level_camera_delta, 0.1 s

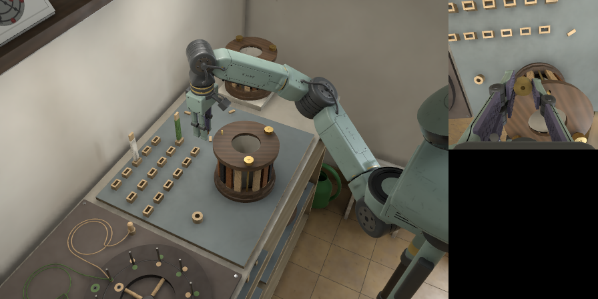R -62 831 888, -1 100 -1, 53 1 85, 25. Base. Camera 1916, 0 72 70, 100 0 0

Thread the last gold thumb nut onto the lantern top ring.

R537495516500459500494 B500500500
